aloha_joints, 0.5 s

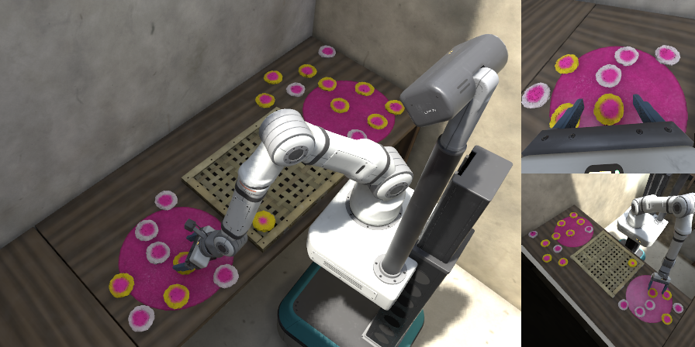R joints -59 43 121 55 -31 -20, 426 430 73, 63 23 -74, 35 -94 0, 90. Torso joints 544. Base. Camera -155 822 1360, 36 -47 -80, -79 -62 1
[-1.035, 0.748, 2.110, 0.962, -0.547, -0.352, 0.82, 0.544, 0.000, 0.000, 0.000]

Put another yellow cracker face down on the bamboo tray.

[-1.048, 0.888, 2.089, 0.806, -0.700, -0.156, 0.79, 0.544, 0.000, 0.000, 0.000]
